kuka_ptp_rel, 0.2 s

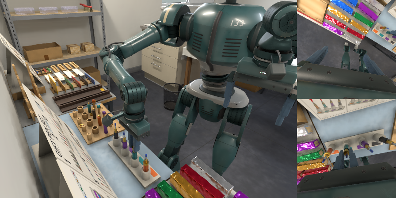R joints 67 26 -81 89 -111 89 -103, 476 -94 884, 0 0 -100, -26 -97 0, 16. L joints 107 54 -91 121 -74 96 -112, 371 200 1101, 0 0 -100, 0 -100 0, 110. Torso joints 439. Base. Camera 837 224 1355, -70 -51 -51, -60 80 2

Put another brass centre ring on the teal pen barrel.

R: PTP_REL {A1 -0.49, A2 -0.15, A3 -0.33, A4 -0.50, A5 -0.43, A6 -0.66, A7 -0.20}
R: GRIP(0.0)
